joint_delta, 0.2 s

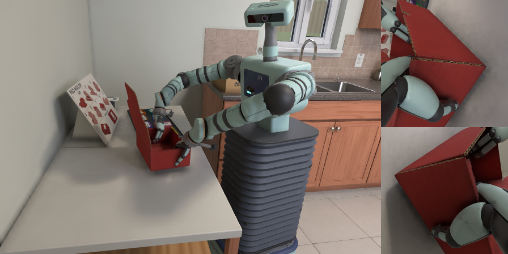R joints 60 53 -61 97 85 -50 -31, 552 -122 840, 43 -7 -90, 4 100 -6, 4, tips 12 32 103, 17 48 104, 4 49 103. L joints 89 58 -104 104 65 -21 -3, 530 117 842, 44 8 -89, -8 100 5, 3, tips 12 -30 103, 18 -45 103, 3 -47 103. Torso joints 229. Base. Camera 860 999 1359, -38 -85 -36, -92 39 5

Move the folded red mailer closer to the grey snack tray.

R492491498487496509484496t505530484i500480490m500493497 L481491506488484505501497t506470484i498517491m502508495 B500500500
